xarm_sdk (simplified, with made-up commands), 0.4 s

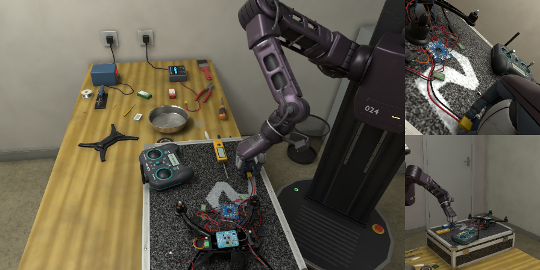R 471 -230 789, 2 3 -100, 72 -69 -1, 9, tips 12 24 104, 13 55 106, 5 37 63, -8 34 55, -18 33 51. Camera 988 -28 1345, -65 -44 -62, -58 81 3
arm.set_servo_cartesian([470.5, -230.4, 789.1, -179.3, -2.0, 46.3])
arm.set_gripper_position(92)
arm.move_thumb(12.5, 24.5, 104.4)
arm.move_index(13.0, 54.7, 105.5)
arm.move_middle(4.9, 36.9, 62.9)
arm.move_ring(-8.4, 34.1, 55.4)
arm.move_little(-18.4, 32.7, 50.6)

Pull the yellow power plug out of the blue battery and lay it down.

arm.set_servo_cartesian([469.7, -230.7, 787.6, -179.1, -1.9, 46.3])
arm.set_gripper_position(18)
arm.move_thumb(12.5, 29.5, 104.4)
arm.move_index(13.1, 50.6, 106.6)
arm.move_middle(4.8, 37.0, 62.8)
arm.move_ring(-8.4, 34.2, 55.3)
arm.move_little(-18.5, 32.7, 49.8)
